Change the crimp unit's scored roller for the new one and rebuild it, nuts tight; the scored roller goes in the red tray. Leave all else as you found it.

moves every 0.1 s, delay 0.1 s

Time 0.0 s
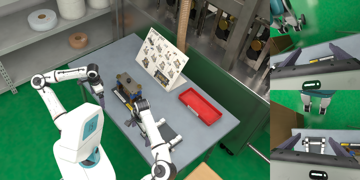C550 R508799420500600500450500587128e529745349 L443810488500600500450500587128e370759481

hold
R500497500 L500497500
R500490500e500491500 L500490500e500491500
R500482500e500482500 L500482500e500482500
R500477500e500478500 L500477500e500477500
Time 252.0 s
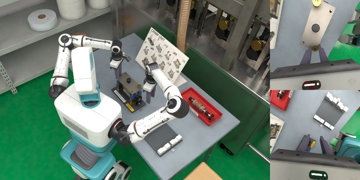C550 R525804485500600500450500413046e547725414 L474814542500600500455500411029e399742546

L500500500500550500500e500509505
L500500500500555500500
L500500500500556500500
L500500500500556500500e500510504
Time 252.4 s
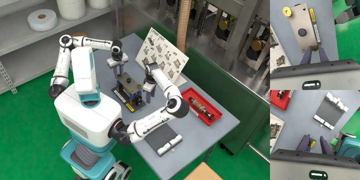C550 R525804485500600500450500413046e547725414 L473814542500600500405500469029e399747549

L501500500500556500500
L501500500500556500500
L501500500500556500500e501508503
L501500500500556500500
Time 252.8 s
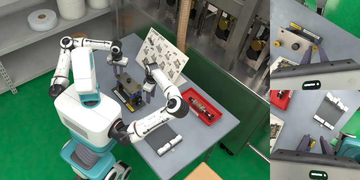C550 R524804485500600500450500413046e547725414 L473814542500600500413500550029e399751550

L501500500500556501500
L501500500500556501500e503507502
L501500500500556500500
L501500500500555500500e501504501
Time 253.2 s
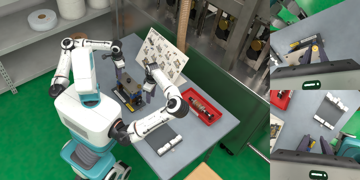C550 R525804485500600500450500413046e547725414 L473814542500600500479500598029e399754551

L502500500500555500500
L502500500500556500500
L502500500500556500500
L501500500500556499500e500506502
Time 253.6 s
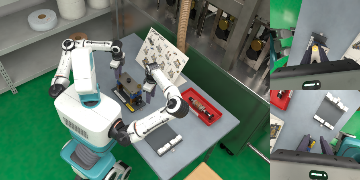C550 R524804485500600500450500413046e547725414 L473814542499600500558500582029e400757552

L501499499500556499500
L501499499500556500500
L501499499500556500500e502506501
L501499499500556500500
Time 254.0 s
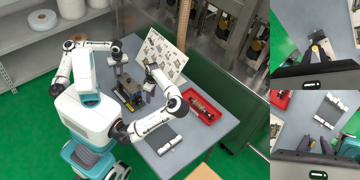C550 R525804485500600500450500413046e547725415 L473814542500600500599500512029e401760553

L501499499500556500500e500505501
L501499499500556500500
L501499499500556500500
L501499499500556500500e503502500
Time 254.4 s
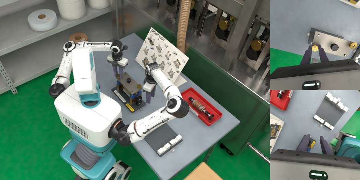C550 R525804485500600500450500413046e547725414 L474814542500600500575500434029e401763553

L500499499500556500500
L500499499500556501500
L500499500500544501500
L500499500500521500500
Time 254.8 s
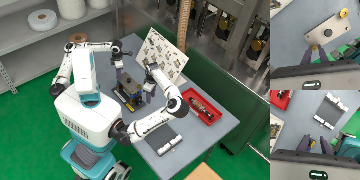C550 R525804485500600500450500413046e547725414 L474814542500600500509500400029e402765554

hold
hold
L500499500500500500510
L500499500500500500508
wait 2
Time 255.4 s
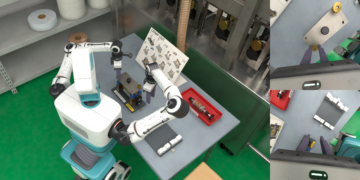C550 R525804485500600500450500413046e547725414 L474814542500600500504500400029e402765554

hold
hold
L500500500500497500500
L500500500500479500500e500494499
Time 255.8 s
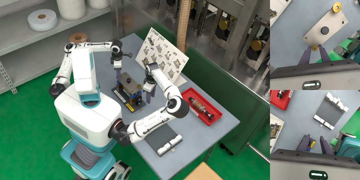C550 R525804485500600500450500413046e547725414 L474814542500600500505500400037e402765554

L500500500500459500500
L500500500500450500500
L500501499500449500500
L500500500500449500500e498494499
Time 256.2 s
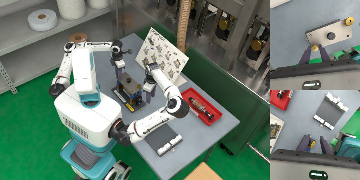C550 R525804485500600500450500413046e547725414 L474814542500600500560500420037e401763553

L500500500500449500500
L500500500500449500500
L500500500500449500500e498494499
L500500500500449500500
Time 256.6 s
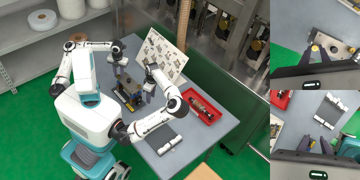C550 R525804485500600500450500413046e547725414 L474814542500600500599500483037e401761553

L500500500500448500500
L500500500500448500500e497494499
L500500500500449500500
L500499500500449500500
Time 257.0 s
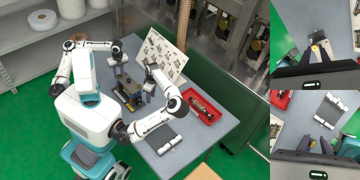C550 R525804485500600500450500413046e547725415 L474814542500600500582500557037e400758552

L500500500500452500500e499493498
L500500500500470500500
hold
L500500500500499500500
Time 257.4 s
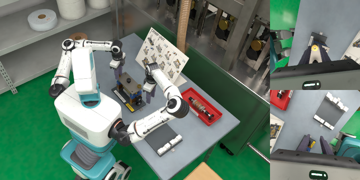C550 R525804485500600500450500413046e547725414 L474814542500600500540500592037e400756552

L500500500500500500463
hold
hold
hold
hold
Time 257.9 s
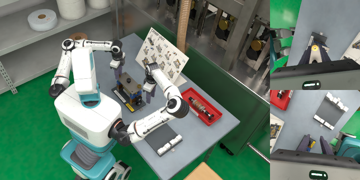C550 R525804485500600500450500413046e547725414 L474814542500600500540500592029e400756552

hold
L500500500500504500500
L500500500500522500500
L500500500500541500500
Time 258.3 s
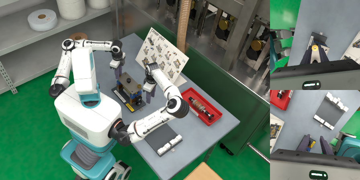C550 R525804485500600500450500413046e547725414 L474814542500600500552500585029e400757552

L500500500500550500500e501504501
L500500500500551500500
L500500501500551500500
L500500501500552500500
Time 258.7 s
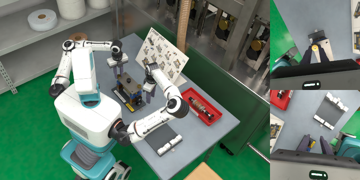C550 R525804485500600500450500413046e547725414 L473814542500600500596500526029e400760553

L501500501501552500500e501505501
L501500501501552500500
L501500501500552500500
L501500501500550500500e503502500
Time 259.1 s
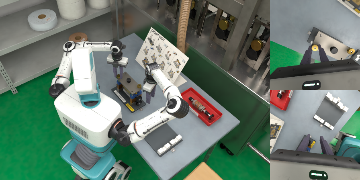C550 R524804485500600500450500413046e547725414 L473814542500600500587500451029e401763553

L501500501500543500500
L501500500501535500500
L501500500500531500500
L500500499500529500500
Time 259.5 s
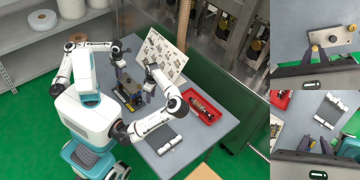C550 R525804485500600500450500413046e547725414 L474814542500600500549500413029e402764553

L500500499500519500500
hold
hold
hold
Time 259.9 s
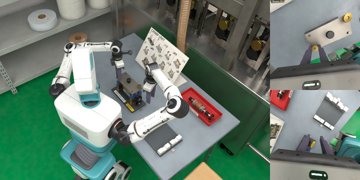C550 R525804485500600500450500413046e547725414 L474814542500600500535500406028e402764554

hold
L500500500500502500518
hold
hold
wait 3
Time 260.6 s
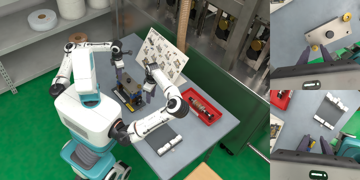C550 R525804485500600500450500413046e547725414 L474814542500600500533500406046e402764554

L500495500
L500487500
L498480503e499484497
L494479509e491481497
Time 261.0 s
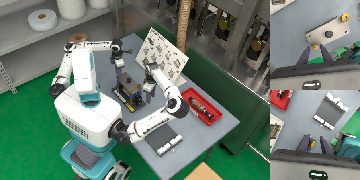C550 R525804485500600500450500413046e547725414 L473809542500600500533500406046e402761553

L486484519e484485498
R500500500 L477492530e477496501
L472497538e473503502
L470499541e474506502
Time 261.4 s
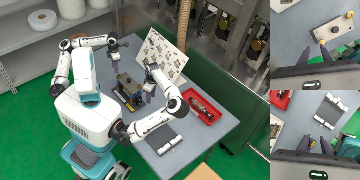C550 R525804485500600500450500413046e547725414 L465804554500600500533500406046e392758553

L470499540e476506501
L471498539e480504500
L476499532
L485499521e495512502
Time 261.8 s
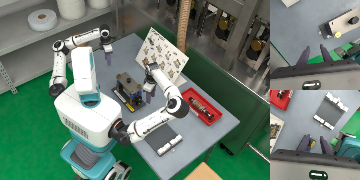C550 R525804485500600500450500413046e547725414 L452804570500600500533500406046e383760553

L491499512e503528505
L495500507e505523504
L498501503e502509501
hold
